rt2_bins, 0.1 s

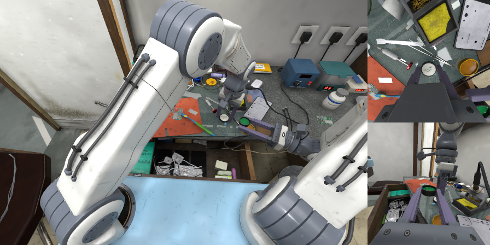R 590 -192 77, 42 91 0, 91 -42 1, 36. L 663 -141 16, 0 0 -100, -43 -90 0, 42. Camera 233 4 566, 58 3 -81, 6 -100 0

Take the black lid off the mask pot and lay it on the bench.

0 128 128 128 128 128 128 167 128 128 128 128 128 128 154
